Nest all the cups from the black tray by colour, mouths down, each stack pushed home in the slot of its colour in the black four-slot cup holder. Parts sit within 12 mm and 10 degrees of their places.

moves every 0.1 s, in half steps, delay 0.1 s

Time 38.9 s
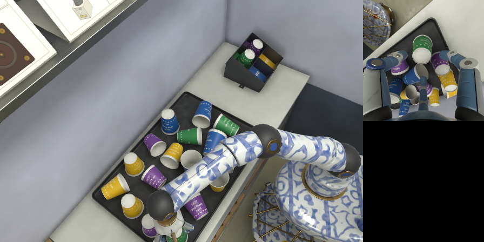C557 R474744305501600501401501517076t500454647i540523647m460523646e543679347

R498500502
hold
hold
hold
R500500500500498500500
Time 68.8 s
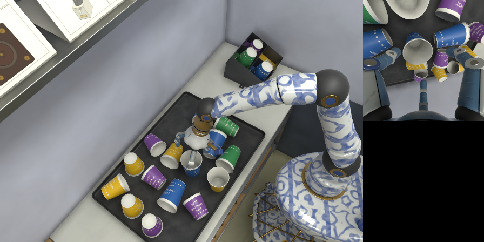C557 R490739370474596490410473466103t500441646i552530646m448530646e581648366

R500530506
R500544504
R500548502t500506500i497498500m503498500
R500548500t500512500i492495500m508495500
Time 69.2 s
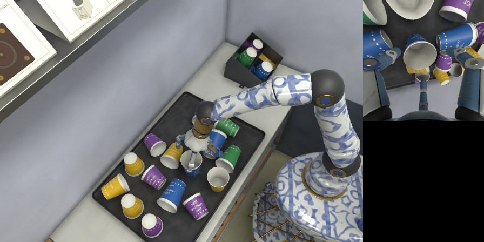C557 R490746371474596490410473466103t500441646i552530646m448530646e579649367

R500544500t500514500i489494500m511494500
R500532500t500508500i489494500m511494500
R502522500i495498500m505497500
Rt500503500i496498500m504497500
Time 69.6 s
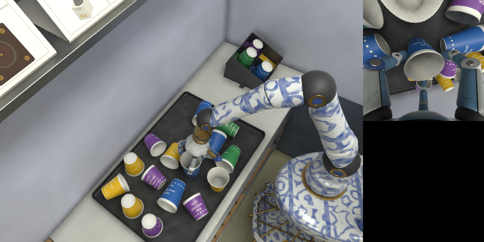C557 R490754371475596490410473466078t500454646i541524646m459524646e575651369

R500502500t500502500
Rt500505499i493496499m507496499
Rt500508499i489493498m511494498
R500496500
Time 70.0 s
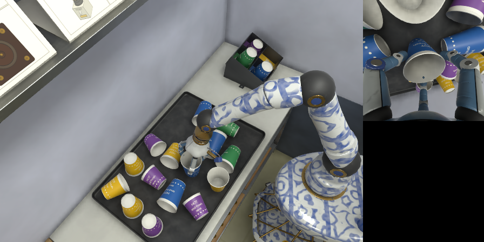C557 R490755371474596491410473466074t500455646i539523646m461522646e575652369

R502476502498502500500
R507452508496508498500
R522422528487528491500i491495499
R540406551477548484500i491496499m508495499
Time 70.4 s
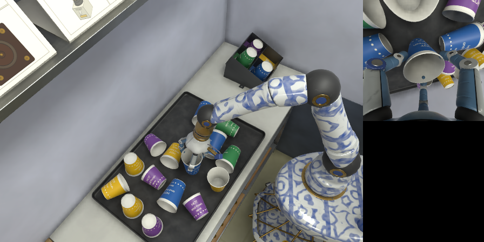C557 R491748372475596489408473471071t500456646i538522646m462522646e577650369

R547426563472556480500t500506499i492496499m507496499
R549460561470556480500t500505499i493497499
R546478559473554482500t500504499i494497499m506497499
R553482562471558482500t500504500i495497500
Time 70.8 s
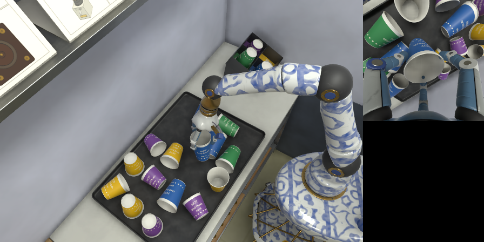C557 R501735384482596479402484514071t500457646i538522646m462521646e584648370

R570488579460574479500t500503500m505498500
R588496600450590474500
R598504605446596476500m504498500
R598512601446594480500i496499499
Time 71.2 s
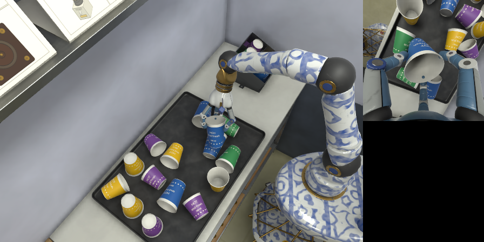C557 R517733402479590461426512566071t500457646i538521647m462522646e588648376

R597520593447590484500t500502500i497499500m503498500e528514558
R597526589447586486500t500501500i498499500m503499500
R596534583447584490500
R594540581447584494500m502499499
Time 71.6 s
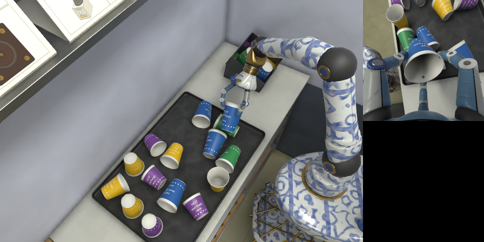C557 R537737421458574448482549585072t500456647i538522647m462522647e593650388

R594546577450582498500i497499499
R596552573450580502500
R596558571448582506500t500506499i494497499m506496500
R596564571449582510500i493496499m508496499
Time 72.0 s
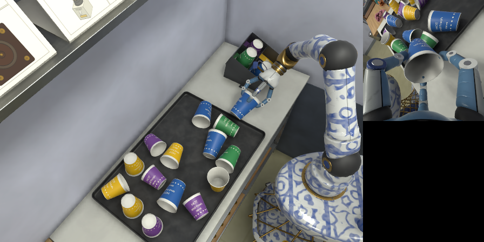C557 R556746438428555458527578556072t500456647i538522646m461522646e601657401

R587566564453576514500t500507499
R576564553461568513500t500505499i494497499m506497499
R549550536475546510500t500503500i496498500m504497500
R525534518486526505500t500502500i497498500m503498500
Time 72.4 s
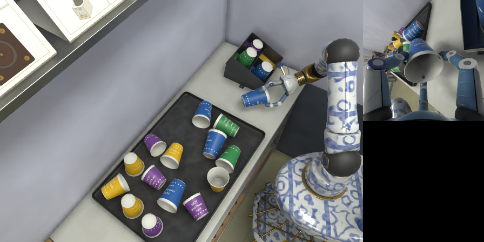C557 R573759452408538486537593509070t500458646i537522646m462521646e612668416

R506516506i498499500m502499500
R502504500t500501500
R500500500i499499500m502500500
Rm501500500
hold
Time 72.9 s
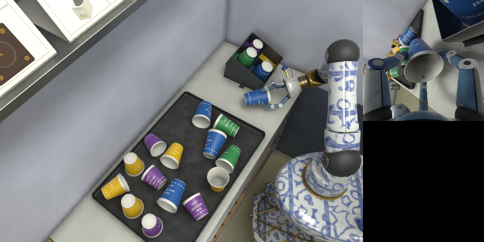C557 R575762454407536491536593503071t500457647i538522647m462522647e614672419

Ri498499500m502499500
R498504498t500502500i497499500
R496514496502500502500m503498500
R494522498
R498528500m502498500
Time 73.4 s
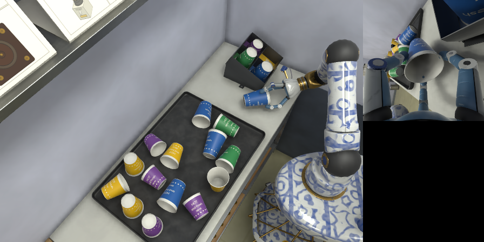C557 R574764453407535491535594504071t500457647i538522647m462522647e614672420

R498526500t500501500i499499500m501499500
R500520500t500501500i500499500m500501500
R500512498t500499500i501500500m499501500
R500508498t500498500i502501500m498501500
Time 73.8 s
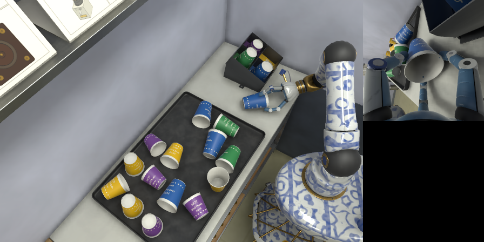C557 R574769453407535491535594504072t500457647i538522647m461522647e615676422

Rt500497500i502502500m498501500
Rt500497500i503502500m497502500
R500500500t500492500i507504500m493504500
Rt500492500
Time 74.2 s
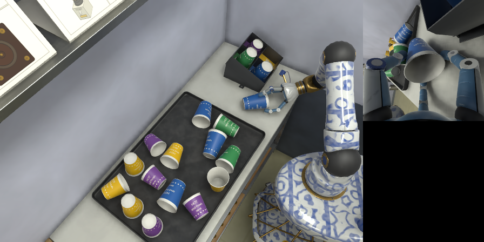C557 R574770453407535491535594504077t500454647i540524647m459523647e615677423

hold
Rt500501500i499499500m501499500
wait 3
R510492501t500498500i502501500m498502500
R528480502
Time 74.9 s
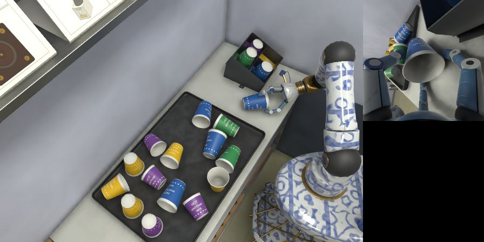C557 R574770453407535491535594504086t500449647i544525647m456525647e615677423

R548460502502494498500
R568440501508480493500
R560430492515458485500
R531432482526432472500
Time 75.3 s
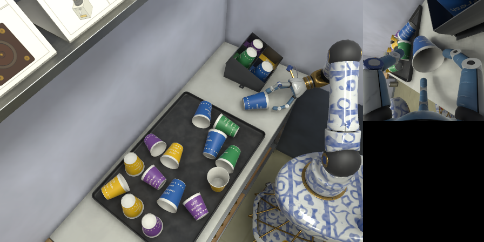C557 R584762453408538487537593509090t500447647i546526647m454527647e618673420

R494442476534414465500t500501500i499500500m501499500
R468456474540408465500t500504499i494497499m506496499
R450466480542408467500t500502500i498499500m501499500
R439472486544410469500t500502500i498498500m502499500
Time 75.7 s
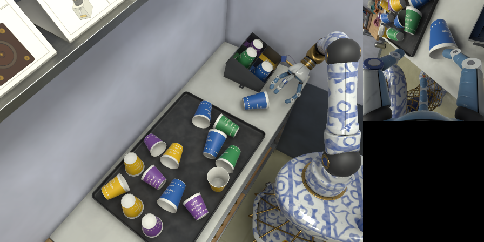C557 R586751448437563455539576551087t500448647i544526647m455526647e609664412

R427478493546412471500t500499500i501501500m499500500
R418484498546414475500
R408490505548414476500i501501500
R399496512551414478500
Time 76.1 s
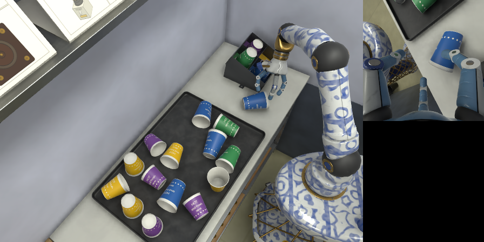C557 R573747446483587454507547588085t500449647i543525647m456525647e594658401

R395502514549418482500
R397512516547424484500
R421522514537442489500
R453528510524464494500
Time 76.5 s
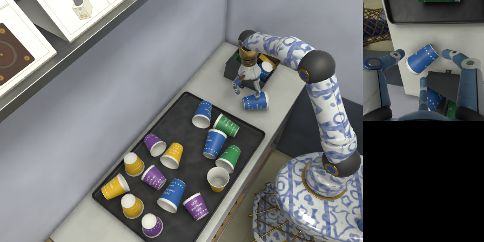C557 R553748449514598488457517589086t500449647i544526647m456525647e582657392

R480522505512482497500
hold
hold
hold
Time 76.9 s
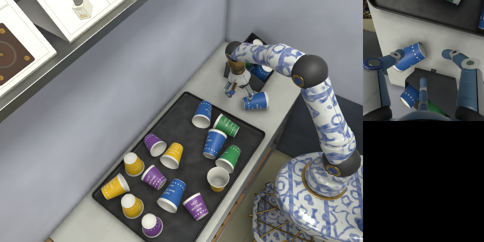C557 R547753451518598501443510582086t500449647i544526647m456525647e578658389

R504518498502502502500
R508538495502504502500
R510554497500504500500
R512564499t500503500i498498500m503499500
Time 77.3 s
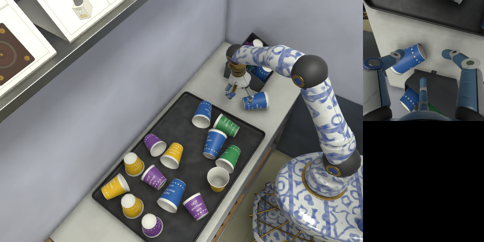C557 R547757450518598502444508582086t500449647i544526647m456525647e578658390

R512564501t500508500i493496500m508496500
R510556501t500501500i499499500m502499500
R508540501t500505499i494496499m506497499
R504526500t500502500i498499500m502499500
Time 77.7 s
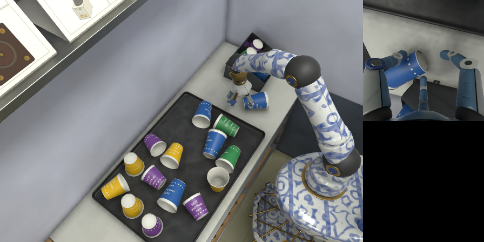C557 R550770451518598501445509583076t500454647i540523647m461523647e575662393

R502512500t500505500i496498500m504498500
Rt500504500i496498500m504498500
Rt500505500m503498500
Rt500503500i497498500m503497500
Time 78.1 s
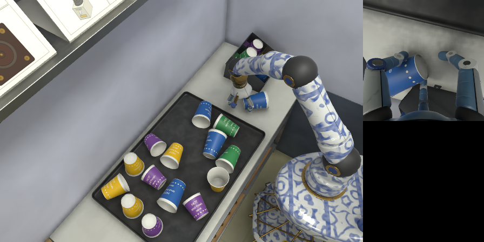C557 R550773451518598501445509583069t500457646i536521646m464521646e574663394

R500496498t500505499i493496498m507495498
R498478496498500500500t500508498i491495497m511492497
R498454494492502503500i492496498
R491430483475506510500t500510498i493496499m511491498
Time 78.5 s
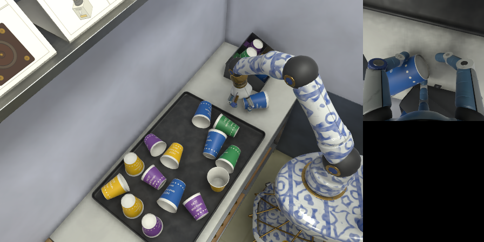C557 R550771450518598501445509583061t500459646i529517645m467521646e574662394

R484412469455508519500t500509499i497498500m508491498
R481408461441510536500t500507499i501500501m504492499
R485410461436512553500t500504500i504502502m501492500
R498412474441514567500t500503500i505503502m500493500
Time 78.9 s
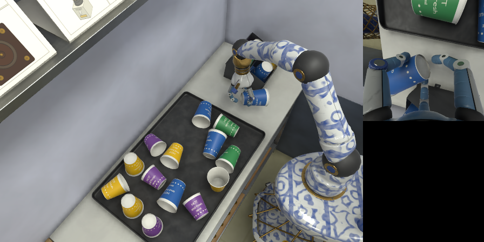C557 R547754444503596473447524581054t500461646i524514644m469522646e583660397

R511414489451516576500t500502500i505503501m500495500
R531420506466520585500t500502500i504503501m501497500
R548426521481526590500i504502500m501498499
R565436535495530591500t500501499m501499499
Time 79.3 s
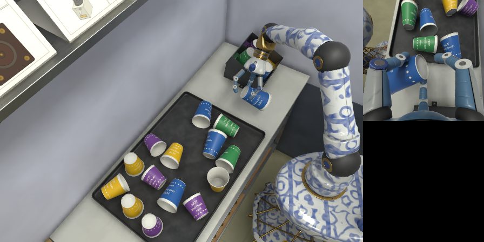C557 R547736440454571447442521579060t500460647i530517646m466519647e599658403

R578442550507536590500i502501500
R591450561520542587500t500501500m501499500
R597458567530548582500t500503500i498499500m503497500
R604466575540556577500t500506499i494497499m507495499
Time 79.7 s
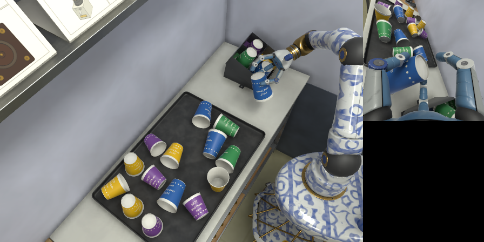C557 R562722450410528466461485591063t500459646i533519646m466520646e618658405

R606474580547562571500
R594486573546562557500t500505499i497498499
R575500565541558543500t500503500i501500500m503495499
R546514547528542528500i502501501m501496500
